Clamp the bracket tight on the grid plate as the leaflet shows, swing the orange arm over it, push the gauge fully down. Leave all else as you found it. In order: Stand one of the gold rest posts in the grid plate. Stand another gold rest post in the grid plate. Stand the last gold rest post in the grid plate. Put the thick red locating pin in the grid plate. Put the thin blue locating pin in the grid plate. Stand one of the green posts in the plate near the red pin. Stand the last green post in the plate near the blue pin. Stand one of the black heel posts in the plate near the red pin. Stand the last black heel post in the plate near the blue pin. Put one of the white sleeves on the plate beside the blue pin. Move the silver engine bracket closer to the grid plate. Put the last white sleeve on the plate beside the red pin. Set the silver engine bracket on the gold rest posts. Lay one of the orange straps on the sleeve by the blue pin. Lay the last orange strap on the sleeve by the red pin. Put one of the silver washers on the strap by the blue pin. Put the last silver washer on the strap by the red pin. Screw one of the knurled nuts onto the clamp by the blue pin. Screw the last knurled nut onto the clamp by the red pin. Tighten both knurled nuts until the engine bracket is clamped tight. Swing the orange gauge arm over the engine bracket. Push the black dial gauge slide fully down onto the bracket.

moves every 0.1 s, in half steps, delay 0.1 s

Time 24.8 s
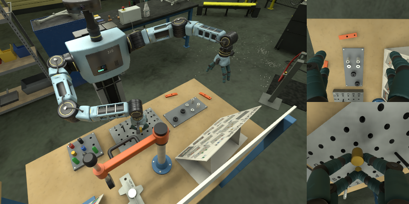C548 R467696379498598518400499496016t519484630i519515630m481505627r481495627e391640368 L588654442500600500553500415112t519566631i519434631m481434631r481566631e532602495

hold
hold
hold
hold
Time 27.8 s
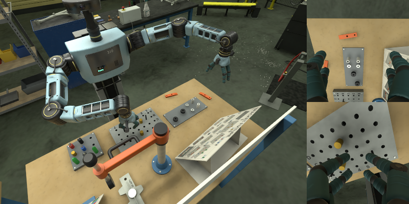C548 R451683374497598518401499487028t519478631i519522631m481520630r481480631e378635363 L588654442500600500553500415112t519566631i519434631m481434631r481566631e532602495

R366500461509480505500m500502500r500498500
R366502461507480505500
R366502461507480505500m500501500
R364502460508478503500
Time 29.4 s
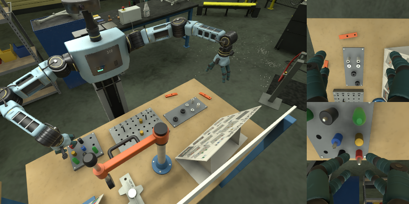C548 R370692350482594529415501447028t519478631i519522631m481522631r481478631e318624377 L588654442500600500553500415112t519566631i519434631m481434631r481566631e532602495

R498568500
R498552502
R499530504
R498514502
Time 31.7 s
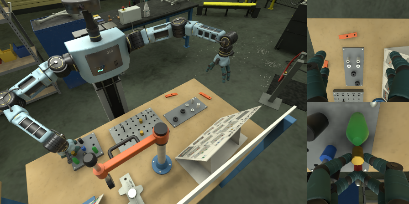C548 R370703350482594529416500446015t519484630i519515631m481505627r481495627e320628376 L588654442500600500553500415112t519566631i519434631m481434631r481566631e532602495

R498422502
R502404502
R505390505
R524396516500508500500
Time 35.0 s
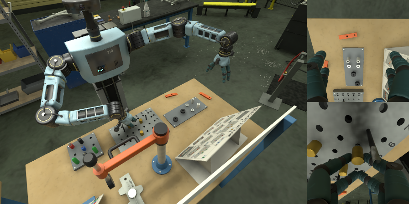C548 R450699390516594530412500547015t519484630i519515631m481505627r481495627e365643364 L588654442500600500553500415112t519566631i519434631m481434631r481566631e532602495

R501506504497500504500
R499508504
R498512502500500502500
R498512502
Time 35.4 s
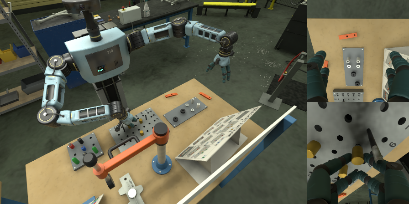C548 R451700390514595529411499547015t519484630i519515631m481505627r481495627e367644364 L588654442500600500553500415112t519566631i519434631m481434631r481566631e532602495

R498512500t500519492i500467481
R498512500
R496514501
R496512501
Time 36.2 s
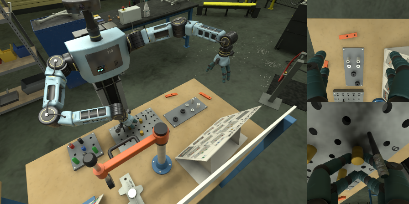C548 R451704390514595529412499547015t519484630i519515631m481505627r481495627e367645365 L588654442500600500553500415112t519566631i519434631m481434631r481566631e532602495

R498502500t500515494i500475487m500485491r500516491
R498496500t500505499i500491497m500495498r500505498
R498476500t500499500i500501500m500501500r500499500
R496450499t500497500i500503500m500503500r500497500
R492416499t500495500i500505500m500505500r500495500
R480396497500498500500t500494500i500506500m500511502r500489502
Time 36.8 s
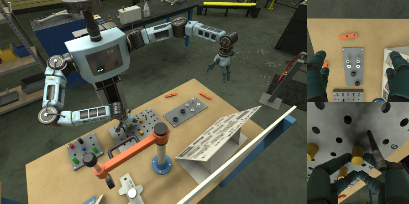C548 R451702390514595529412498547019t519482631i519517631m481507628r481493628e367644364 L588654442500600500553500415112t519566631i519434631m481434631r481566631e532602495

R455400490498492500500t500497500i500504500m500512503r500488503
R424420479494486501500t500499500m500511503r500489503
R397450469490478503500m500507502
R380476465486470502500m500504501r500496501
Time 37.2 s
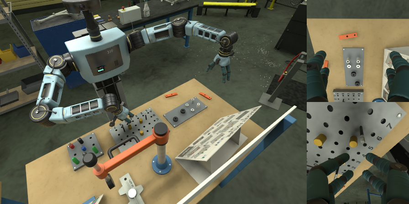C548 R447686389514595528411500545029t519477631i519522631m481516630r481483630e361637362 L588654442500600500553500415112t519566631i519434631m481434631r481566631e532602495

R372492464486466502500
R368498461485466504500m500502500
R366498461485468504500r500499500
R366500461485470504500
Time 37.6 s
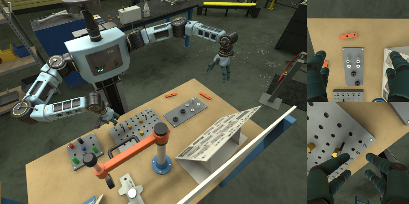C548 R427682383510597522405503530028t519478631i519522631m481521631r481479631e343632364 L588654442500600500553500415112t519566631i519434631m481434631r481566631e532602495

R364500460485470504500
R364500460487470504500
R364500460487468504500
R366500463485468504500
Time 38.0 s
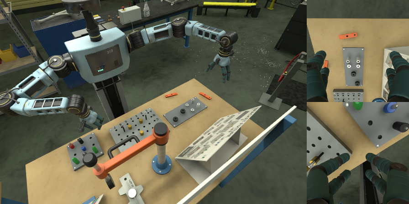C548 R405682376505599515401503513028t519478631i519522631m481523631r481478631e323625373 L588654442500600500553500415112t519566631i519434631m481434631r481566631e532602495

R366500463483466504500
R368502463483466504500
R376518464485468504500e438452596
R387538468488474502500
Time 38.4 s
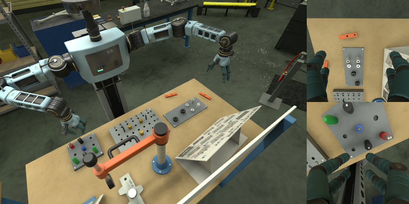C548 R380682368502600506400502491028t519478631i519522631m481523631r481478631e308615389 L588654442500600500553500415112t519566631i519434631m481434631r481566631e532602495

R417566476492482501500
R444588484
R471592492
R486586498498500502500
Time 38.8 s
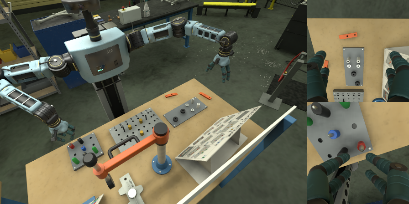C548 R365691363501600501402501479028t519478631i519522631m481523631r481478631e302610399 L588654442500600500553500415112t519566631i519434631m481434631r481566631e532602494

R496570501
R499554504
R500532502
R500514502
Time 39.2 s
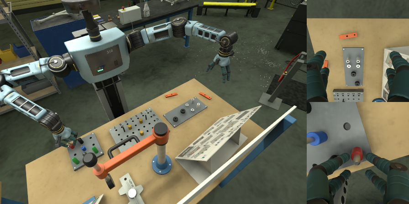C548 R363704362500600500402500479028t519478631i519522631m481523631r481478631e304613395 L588654442500600500553500415112t519566631i519434631m481434631r481566631e532602495

hold
hold
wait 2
Rt500505500i500494500m500495500r500506500
Rt500502500i500497500m500497500r500503500
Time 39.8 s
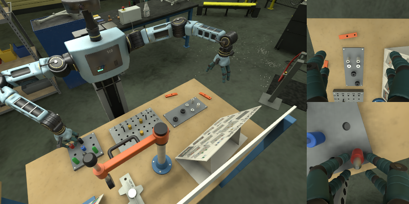C548 R363706363500600500402500479028t519478631i519522631m481523631r481478631e305613394 L588654442500600500553500415112t519566631i519434631m481434631r481566631e532602495

Rt500508498i500487496m500487496r500513496
Rt500504500i500495500m500495500r500505500
Rt500499500i500499500
Ri500502501m500499502r500501502
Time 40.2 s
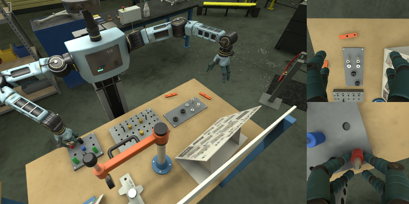C548 R363706362500600500402500479019t519482630i519517630m481516630r481485630e305613394 L588654442500600500553500415112t519566631i519434631m481434631r481566631e532602495

Rm500498501r500502501
Rt500509498i500487496m500490496r500510496
Rt500517494i500476489m500479489r500521489
Rt500522491i500468483m500473484r500527483
Ri500470483m500479487r500521487
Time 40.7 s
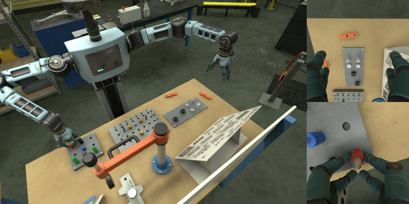C548 R363706362500600500402500479018t519482630i519516631m481510630r481491630e305613394 L588654442500600500553500415112t519566631i519434631m481434631r481566631e532602495

Rt500520491i500469483
hold
Rr500520488
R500498502
R500490502
R500478502
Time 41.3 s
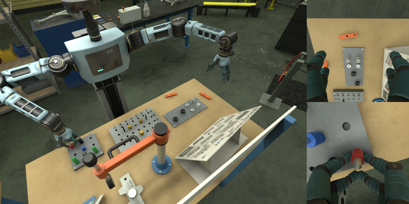C548 R363706362500600500402500479016t519484630i519515631m481506627r481495627e305613394 L588654442500600500553500415112t519566631i519434631m481434631r481566631e532602495

R498462502
R498446502
R498428502
R502412502
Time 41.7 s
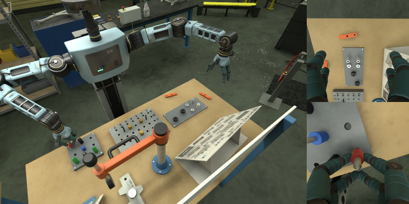C548 R363701363500600500402500479016t519484630i519515631m481506627r481495627e304612397 L588654442500600500553500415112t519566631i519434631m481434631r481566631e532602495

R512400504e490494525
R531396506500502500500
R567422514502510500500
R600454518502518500500
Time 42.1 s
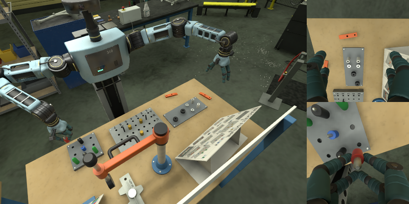C548 R365685363500600499402500479016t519484630i519515631m481506627r481495627e302610401 L588654442500600500553500415112t519566631i519434631m481434631r481566631e532602495

R624482522502522500500
R634494523500524500500
R638498526500524498500e599560385
R637498530500522498500
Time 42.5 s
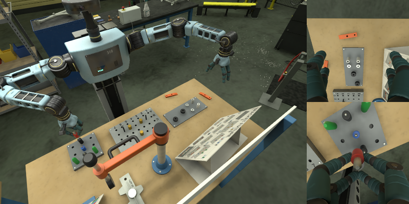C548 R381680365500600500401500488016t519484630i519515631m481506627r481495627e310618385 L588654442500600500553500415112t519566631i519434631m481434631r481566631e532603494

R635498531500522498500
R635498533500522500500
R634498535498524498500
R634498537498522498500
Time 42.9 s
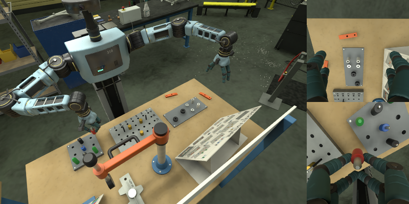C548 R407680370499600501400499504016t519484630i519515631m481506627r481495627e331627369 L588654442500600500553500415112t519566631i519434631m481434631r481566631e532602495

R631500543498522498500
R631498545498522498500
R628498549500524498500
R628498549500524498500
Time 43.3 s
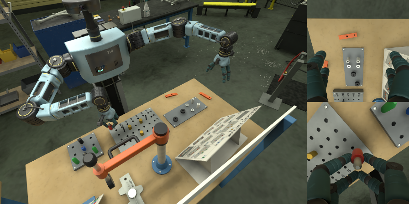C548 R430680377499600500401499517016t519484630i519515631m481506627r481495627e356633361 L588654442500600500553500415112t519566631i519434631m481434631r481566631e532602495

R626500552500522498500
R626498554498522498500
R626498554498522498500
R625498556499522496500
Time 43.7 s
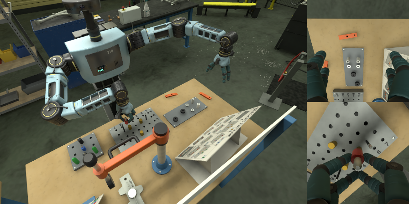C548 R450680384499600501404499528016t519484630i519515631m481506627r481495627e380635363 L588654442500600500553500415112t519566631i519434631m481434631r481566631e532602495

R623502556499524496500
R616512553499524496500
R589542539498518498500
R555572524
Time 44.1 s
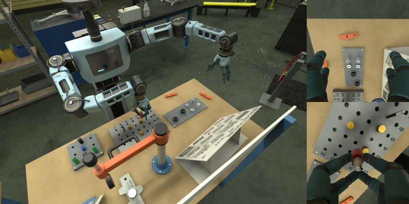C548 R474680395499600500410499543016t519484630i519515631m481506627r481495627e401634372 L588654442500600500553500415112t519566631i519434631m481434631r481566631e532602495

R525588510
R506586503
R498572500501500496500
R494556497
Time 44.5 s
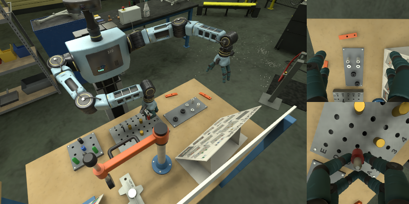C548 R482691398498600500411499546016t519484630i519515631m481506627r481495627e408638378 L588654442500600500553500415112t519566631i519434631m481434631r481566631e532602495

R496534497
hold
R496504499
R496500499
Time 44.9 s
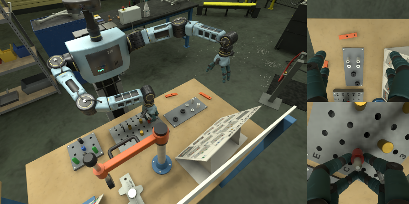C548 R482700398500600500411500547016t519484630i519515631m481506627r481495627e407641379 L588654442500600500553500415112t519566631i519434631m481434631r481566631e532602495

hold
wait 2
R498500502
R498504502
R498508502500500502500
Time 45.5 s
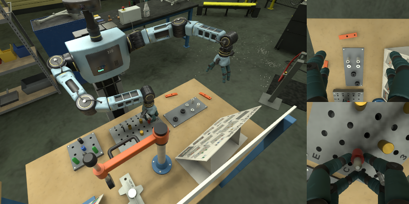C548 R481701398500600500411500546016t519484630i519515631m481506627r481495627e407642379 L588654442500600500553500415112t519566631i519434631m481434631r481566631e532602495

R496512501
R496512501
R496514501
R498512502
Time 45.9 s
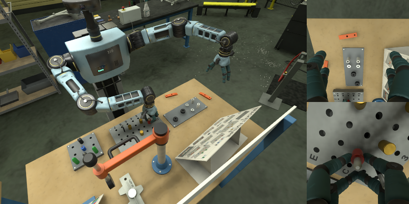C548 R481703398499600500411499546016t519484630i519515631m481506627r481495627e407642380 L588654442500600500553500415112t519566631i519434631m481434631r481566631e532602495

R498512500
R496512499
hold
hold
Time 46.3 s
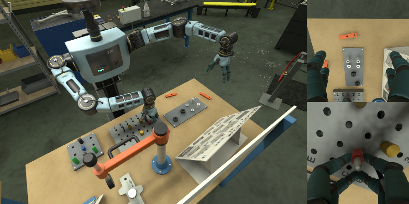C548 R481705398499600500411499546016t519484630i519515631m481506627r481495627e407643380 L588654442500600500553500415112t519566631i519434631m481434631r481566631e532602495

hold
Rt500515494i500476488m500485491r500515491
R496498501t500505498i500491497m500495497r500505497
R496478501t500499500i500501500m500501500r500499500
R496452501t500497500i500503500m500503500r500497500
R498416500t500495500i500505500m500505500r500495500
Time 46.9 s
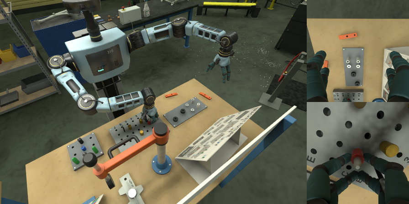C548 R481704398499600500411499546019t519482630i519517631m481507628r481494628e407643380 L588654442500600500553500415112t519566631i519434631m481434631r481566631e532602495

R494392499t500494500i500505500m500510502r500489502
R480384495t500497501m500511503r500488503
R460390486500500500500m500510503r500489503
R427422471500502500500m500507502r500492502
